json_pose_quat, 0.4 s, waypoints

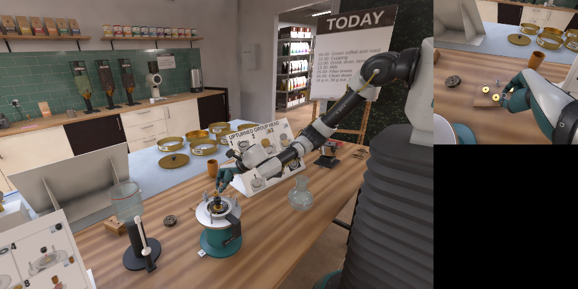R 421 -561 893, 49 -10 -86, -20 -98 0, 3, tips 15 34 125, 16 60 125, 7 44 71, -10 40 63, -22 39 57. Base. Camera 861 6 1380, -57 -73 -37, -77 64 -7
{"arm": {"position": [0.421, -0.561, 0.893], "rotation": [0.026, 0.960, -0.097, 0.260], "gripper": 0.003, "thumb": [0.015, 0.034, 0.125], "index": [0.016, 0.060, 0.125], "middle": [0.007, 0.044, 0.071], "ring": [-0.010, 0.040, 0.063], "little": [-0.022, 0.039, 0.057]}, "base": [0.000, 0.000, 0.000]}

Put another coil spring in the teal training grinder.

{"arm": {"position": [0.474, -0.510, 0.971], "rotation": [0.031, 0.959, -0.117, 0.256], "gripper": 0.000, "thumb": [0.015, 0.038, 0.124], "index": [0.016, 0.056, 0.125], "ring": [-0.010, 0.041, 0.062], "little": [-0.021, 0.039, 0.056]}}
